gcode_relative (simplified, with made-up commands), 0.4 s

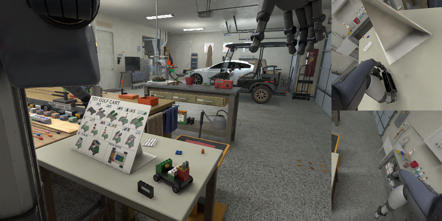R 442 -315 485, 0 0 -100, 100 0 0, 96, tips 15 -12 123, 21 106 124, 4 106 125, -13 107 122, -28 104 102. L 150 625 27, 0 0 -100, -54 84 0, 51, tips 15 -2 124, 15 -92 125, 7 -44 75, -10 -40 66, -22 -39 60. Base. Camera 83 -595 458, 39 89 -25, 92 -40 1

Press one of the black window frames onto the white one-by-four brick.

T2 G91 G1 X0.0 Y0.0 Z0.0 A0.0 B0.0 C0.0 S41.8
T2 M100 (thumb) 0.0 -6.3 0.0
T2 M100 (index) 0.0 7.7 0.0
